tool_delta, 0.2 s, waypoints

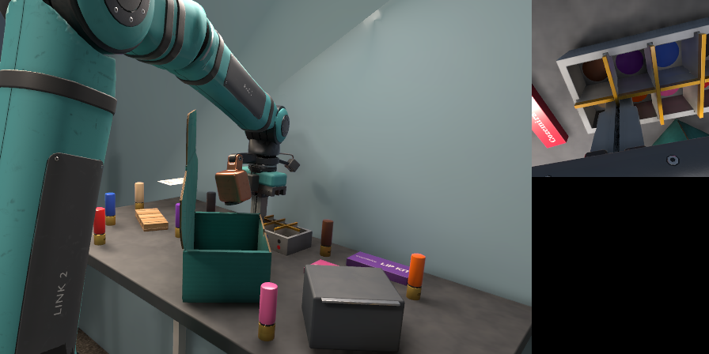R -3 290 932, -4 100 -4, 73 0 -68, 2. Base. Camera 329, 1 19 98, 100 -6 0

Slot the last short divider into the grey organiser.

R501500501500500500516
